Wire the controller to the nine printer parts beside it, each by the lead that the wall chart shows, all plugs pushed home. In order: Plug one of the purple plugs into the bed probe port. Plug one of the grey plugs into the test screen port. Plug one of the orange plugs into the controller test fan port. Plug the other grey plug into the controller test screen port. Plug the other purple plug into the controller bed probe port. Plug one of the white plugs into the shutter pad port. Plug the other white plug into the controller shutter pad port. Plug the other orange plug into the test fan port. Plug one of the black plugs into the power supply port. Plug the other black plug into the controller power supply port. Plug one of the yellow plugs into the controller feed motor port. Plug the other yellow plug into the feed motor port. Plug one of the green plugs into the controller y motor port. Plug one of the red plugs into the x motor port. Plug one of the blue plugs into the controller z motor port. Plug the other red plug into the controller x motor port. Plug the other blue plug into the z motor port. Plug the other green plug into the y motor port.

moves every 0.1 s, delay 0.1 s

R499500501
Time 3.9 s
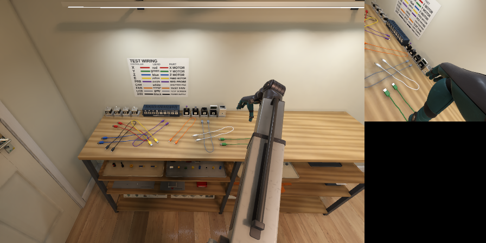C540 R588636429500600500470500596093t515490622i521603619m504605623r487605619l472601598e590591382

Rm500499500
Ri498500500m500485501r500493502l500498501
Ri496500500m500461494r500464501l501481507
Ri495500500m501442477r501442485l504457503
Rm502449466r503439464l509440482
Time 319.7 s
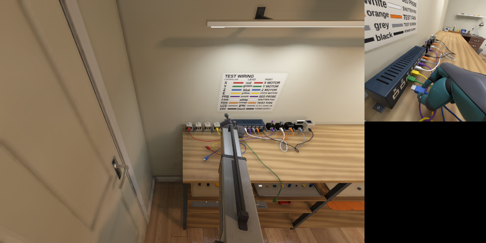C539 R594698461500586550600501499000t517534622i517560622m507532570r492529565l484531557e562651409

R501508510t501509497i501492498l500501500
R500505506t501507498i501494499l500500501
R500503503m500500501
Rt500508497r500500499
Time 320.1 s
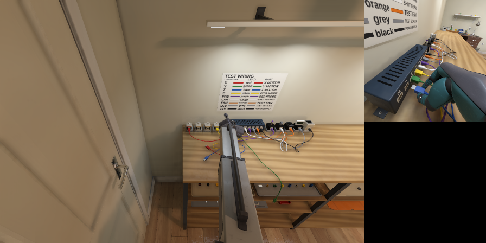C539 R595701465502586550600500496000t517533622i516560622m507532570r492529564l483531556e562654414

hold
hold
hold
R501500504500496500500
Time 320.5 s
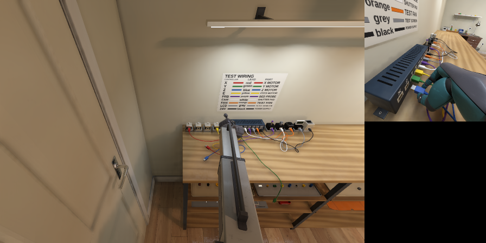C539 R595702465502586550600500496000t517533622i516560622m507532571r492529564l483531557e562654414

R501499507500492500500
R501499506500494500500
R500500505
R500500504
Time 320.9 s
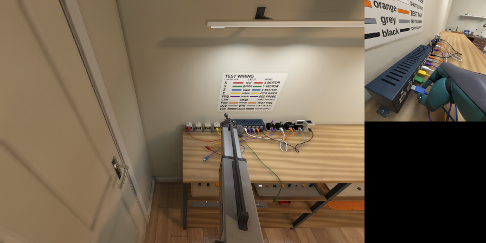C539 R596701467498586550600500504000t517533622i516560622m507532571r492529564l483531557e564654414

R499500504
R499500504
R500500504
hold
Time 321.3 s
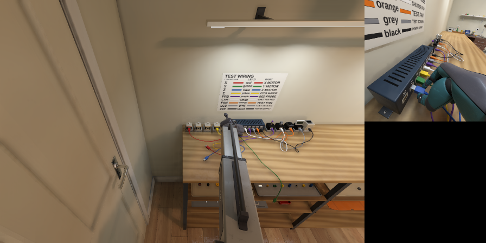C539 R595702469498586550600500504000t517533622i516560622m507532571r492529564l483531557e565654415

Rt501509497i501493498
Rt501511497i501491498
Rt501513496i501489497m500500499
Rt501508498i501493499
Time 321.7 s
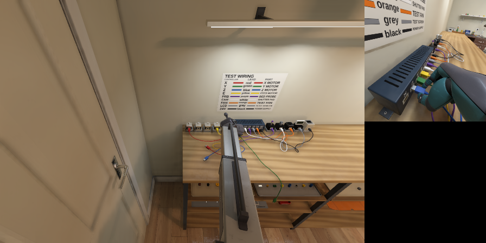C539 R596701469498586550600500504000t516534622i516560622m507532571r492529564l483531557e565654416

hold
Rm500500501
hold
Rt502510497i501491498l501500502
R499500503t503514494i502487496l501500501
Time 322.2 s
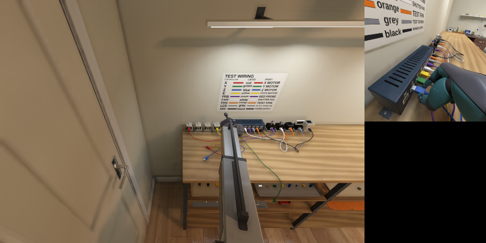C539 R596701469498586550600500504000t516534622i516560622m507532571r492529564l483531557e565654416

R498501505t503517493i503484495m500500499
R498501506t503519492i503482494
R498501507t503524489i504475490
R498501508t504528486i505470487
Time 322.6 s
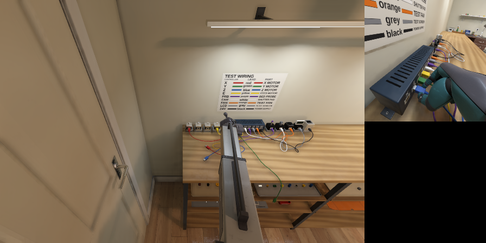C539 R595702470498586550600500504000t516535621i516560622m507532571r492529564l483531557e564654417

R498501508t505529485i506469486
R497502509i506468486
R496502510i506468486
hold
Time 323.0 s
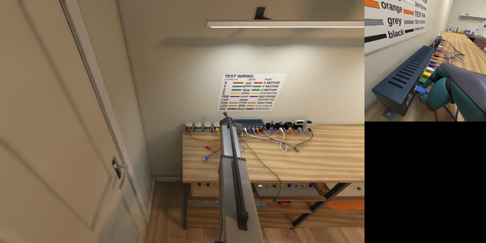C539 R595702472498587550600500503000t515536621i516561622m507532570r492529564l483531557e564654420

Rt506526487i506469487
Rt506524488i506470488
Rt506523490i505472489
Rt506522490
Rt506521491i505473490
Ri505474490
hold
Rt504516494i503480494
Rt501506498i501493498r500500499l500501500
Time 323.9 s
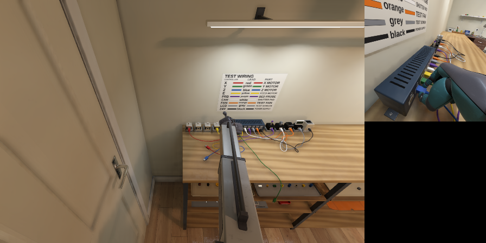C539 R595701473498587550600500503000t515536621i516561622m507532570r492529564l483531557e564654420

R499502504t500499500i500501500r500499500l501500500
R500502502r499500500l500500501
R501499499500499500500t501499500r500501500l500499500
R499487492i500501500r500501500
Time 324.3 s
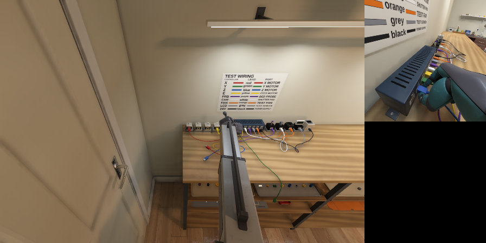C539 R595702473498586550600500504000t515535621i516564622m507532570r492528565l483531557e564655420

R496475485500498500500t500497499i499502500
R489475480500495500500t500495500i499504500m500500504r500500503l501500503
R481483477500491500500t500496501i500501500m500501507r499501507l500501508
R469492472500486500500t500495501i500503500m500500509r499501506
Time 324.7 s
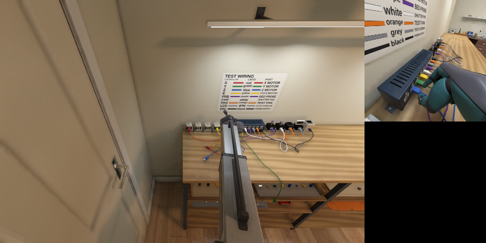C539 R591693466495586550600500510003t515531621i515566623m507532572r492529567l483530558e563648413

R460498467500482500500t500494501i500504500m499502509
R456501464500480500500m499502506r500501503l500501507
R454502463500479500500m499503505r500501503l500501506
R453504463499478500500m500501503r500501503l500501506
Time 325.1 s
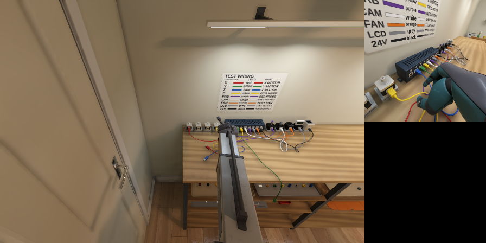C539 R574692451483586547594499535011t515525622i515570623m506534582r492531574l482531566e555645393

R455504464499479501500m500501503r499500502l500501502
R461505469500481501500m500501503r500500502l500501502
R468507475500485500500m500501502
R478512484499490500500r500500501
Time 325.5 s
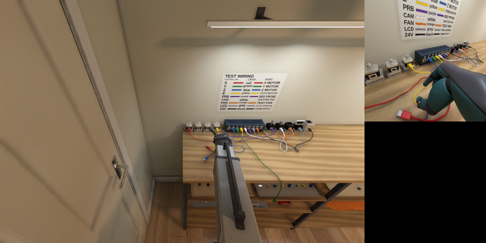C539 R554694435470587540578499562013t515525622i515570623m506536587r492531578l482532570e547647372

R487516491499493501500
R494513496
R498506499
hold
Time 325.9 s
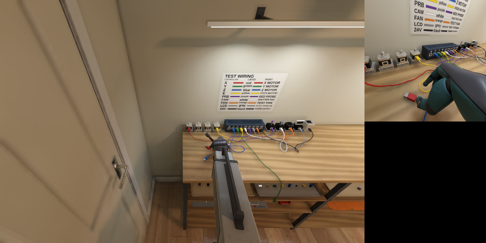C539 R551698432467587537574500567013t515525622i515570623m506536587r491531578l482532570e546650369

R499501501
hold
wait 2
R496509503
R491517505500499500500
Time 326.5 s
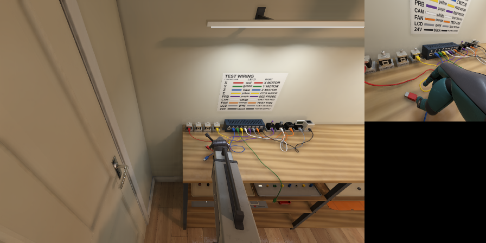C539 R550699432467587537574500567013t515525622i515570623m506536587r491531578l482532570e546650369

R491519506
R493516505t500502500i500501500
R495513504t500505500i500498500
R497511503t500508500i500494500
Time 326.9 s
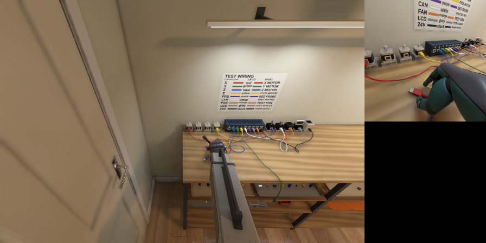C539 R547706434466587537574500567013t515526622i515571623m506536587r491531578l482532570e543657372

R498508502t500510500i501491499
R499504501t500504500i501490499
Rt500504500
Rt499500500i499505501
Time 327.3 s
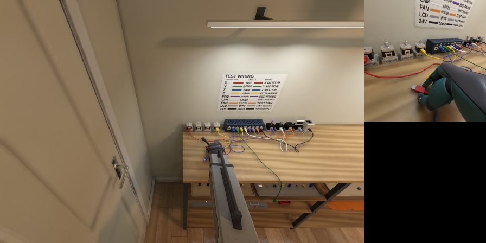C539 R546709435466587537574500567001t516533622i516562622m506536587r491531578l482532570e543659372

Rt500507498i500499500m500500498r500500498l501500499
Rt500514495i501491498m500498496r500499496l501499496
Rt501520492i503482495m500498496l502499496
Rt500514495i502485497m500498496r500499496l502499496
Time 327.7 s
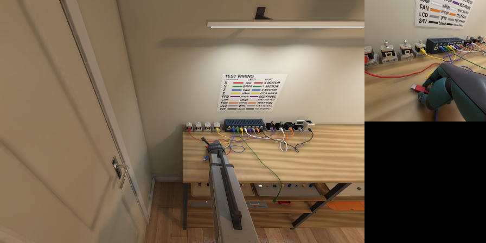C539 R546709435466587537574500567000t516536621i516563622m506536585r491531577l482532569e543659372

Rt500509497i501491498m500498496r500499496l502500496
Rt500507498i501493498m500499496r500499496l501499496
Rt500509497i501491498m500499496r500499496l501499496
R500500501t500511496i501489497m500499496r500499496l501499496
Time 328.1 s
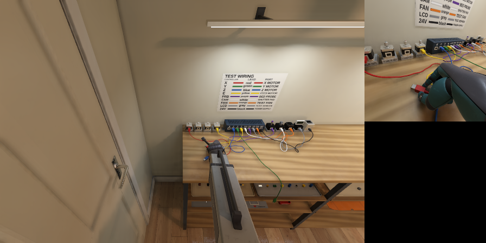C539 R546709435466587537574500567000t516537621i516563622m506533580r492530572l484531563e543659372

R500499501t500513496i502487497m500499496r500499496
R500498501t500507498i501493499m500499496r500499496
R500496501m500499496r500499496l500501499
R500493501m500500497
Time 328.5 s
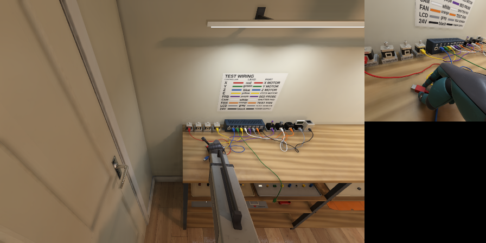C539 R546708435466587537574500567000t515536622i516563622m506532575r492528568l484530559e543658372

R500490500t501508497r500500497
R500487500
R500484501
R500484501
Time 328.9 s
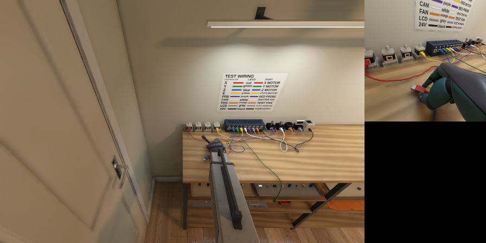C539 R546704435466587537574500567000t515536622i516563622m507532572r492528566l483531558e543655372

R500487501
R500491500
R500495501
hold
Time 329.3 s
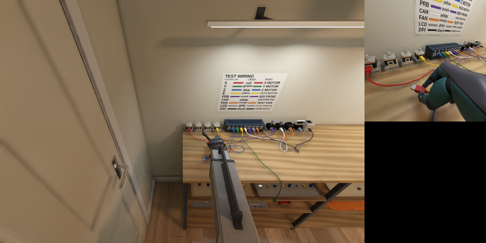C539 R546699435466587537574500567000t515536622i516563622m507532572r492528566l483531558e543650372

hold
hold
R518499512500510500500
R537498523500520500500
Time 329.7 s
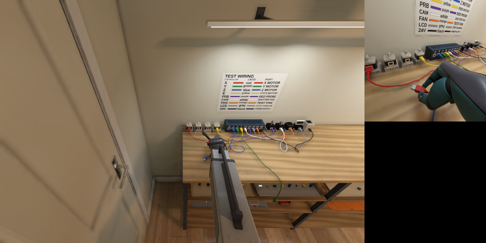C539 R547698435467587537575500566000t515536622i516563622m507532572r492528566l483531558e543650372

R546498529500524500500t502510497m500500499r500501498
R548498530500526500500t502511496i501491498
R548497531500527500500t502513495i502489497m500500498r500500497l500501500
R547497531500526499500t502514495i502487497
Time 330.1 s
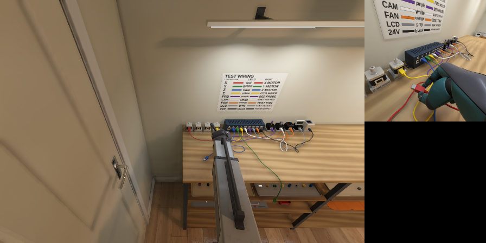C539 R567697447481586547593501536000t516536622i516563622m507532572r492529566l483531557e548649385

R544499530500524499500t501516494i502485496
R538501528500522499500t502517493i503483495l501500500
R525506523500515499500
R513511518500508499500
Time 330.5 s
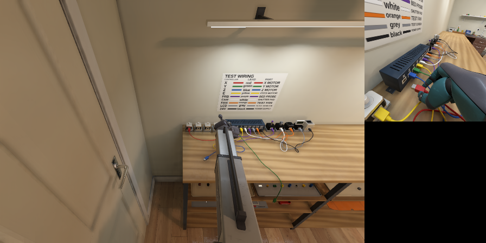C539 R585697459498587550600501504000t517537622i516563622m507532570r492528564l483531557e555650404

R505511514t501514494i501486496
R501508511t500509497i500491498
R500505506t500507498i500493499r499501499
R500503503l500500501
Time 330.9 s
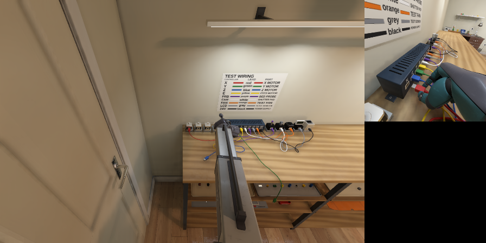C539 R587701465500587550600500499000t517537622i516564622m507532570r492528564l483531556e556653413

Rm500500501
Rl500500502
hold
hold
R500500503500499500500
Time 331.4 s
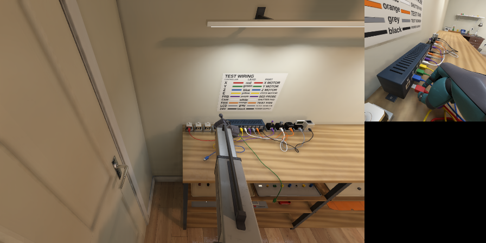C539 R587702465500587550600500499000t516536622i516563622m507532571r492529564l482531557e556654413

R500499505501498500500
R500499505501498500500
R500500505500499500500
R500500505
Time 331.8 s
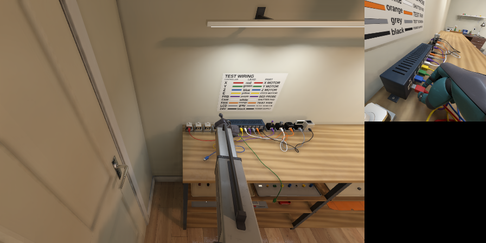C539 R587701467499586551600500502000t516536622i516563622m507532571r492529564l482531557e557654414

R500500504
R499500503
R499500503
R500500503
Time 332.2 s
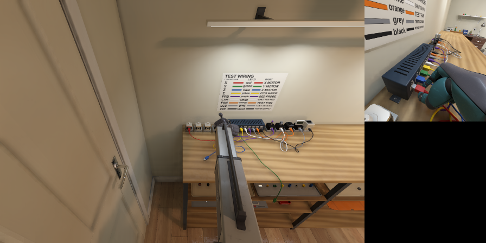C539 R587701468499586550600500502000t516536622i516563622m507532571r492529564l482531557e557654416

R500500502
Rt501510496
Rt501511495i501491498l501500500
Rt501508497i501494499
